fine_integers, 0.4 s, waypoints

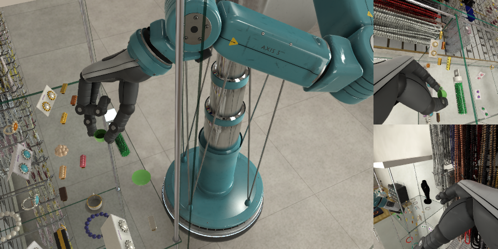R 434 -65 289, -21 76 -61, 90 39 18, 96, tips 15 -12 123, 21 106 124, 4 106 125. L 513 400 37, 40 33 -85, -63 78 1, 7, tips 15 -30 124, 16 -59 125, 6 -44 68. Camera 574 788 465, -32 -59 -74, -90 44 3
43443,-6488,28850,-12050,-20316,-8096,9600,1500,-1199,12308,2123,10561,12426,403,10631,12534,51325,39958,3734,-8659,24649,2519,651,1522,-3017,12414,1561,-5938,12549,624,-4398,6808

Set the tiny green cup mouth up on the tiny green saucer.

43438,-6488,28846,-12052,-20318,-8095,9600,1500,-1198,12309,2123,10560,12426,403,10630,12534,49195,44276,4532,-12149,23405,3540,0,1604,-3832,12215,1671,-5186,12323,628,-4408,6355
